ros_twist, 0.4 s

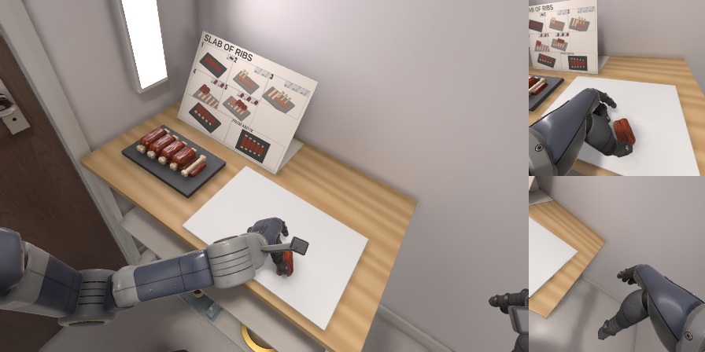R 445 -391 261, 0 0 -100, 100 0 0, 96, tips 15 -12 123, 21 106 124, 4 106 125, -13 107 122, -28 104 102. L 475 -57 71, 27 -42 -86, -85 -53 -1, 52, tips 15 -1 124, 15 -93 125, 6 -43 74, -10 -40 66, -21 -39 60. Base. Camera 155 -128 669, 59 29 -75, 56 -82 12

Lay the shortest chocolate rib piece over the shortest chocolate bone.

right_twist: {linear: {x: 0.000, y: 0.000, z: 0.000}, angular: {x: 0.00, y: 0.00, z: 0.00}}
right_gripper: {position: 0.096}
right_thumb: {thumb_x: 0.000, thumb_y: 0.000, thumb_z: 0.000}
right_index: {index_x: 0.000, index_y: 0.000, index_z: 0.000}
right_middle: {middle_x: 0.000, middle_y: 0.000, middle_z: 0.000}
right_ring: {ring_x: 0.000, ring_y: 0.000, ring_z: 0.000}
right_little: {little_x: 0.000, little_y: 0.000, little_z: 0.000}
left_twist: {linear: {x: -0.003, y: -0.015, z: -0.033}, angular: {x: -0.03, y: -0.01, z: 0.01}}
left_gripper: {position: 0.052}
left_thumb: {thumb_x: 0.000, thumb_y: 0.000, thumb_z: 0.000}
left_index: {index_x: 0.000, index_y: 0.000, index_z: 0.000}
left_middle: {middle_x: 0.000, middle_y: 0.000, middle_z: 0.000}
left_ring: {ring_x: 0.000, ring_y: 0.000, ring_z: 0.000}
left_little: {little_x: 0.000, little_y: 0.000, little_z: 0.000}
cmd_vel: {linear: {x: 0.000, y: 0.000}, angular: {z: 0.000}}
